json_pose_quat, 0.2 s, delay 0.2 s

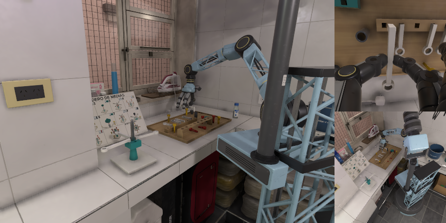R 837 44 133, -9 8 -99, -41 90 11, 4, tips 0 -15 175, 30 95 176, 0 12 178, -30 95 176. Base. Camera -502 727 503, 90 -34 -27, -35 -94 1
{"arm": {"position": [0.837, 0.044, 0.133], "rotation": [0.038, 0.215, -0.975, -0.050], "gripper": 0.004, "thumb": [0.000, -0.015, 0.175], "index": [0.030, 0.095, 0.176], "middle": [0.000, 0.012, 0.178], "ring": [-0.030, 0.095, 0.176]}, "base": [0.000, 0.000, 0.000]}

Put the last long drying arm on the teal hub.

{"arm": {"position": [0.776, 0.101, 0.166], "rotation": [0.042, 0.041, -0.998, -0.034], "gripper": 0.000, "thumb": [0.000, 0.003, 0.166], "middle": [0.000, -0.018, 0.161], "ring": [-0.030, 0.094, 0.176]}}
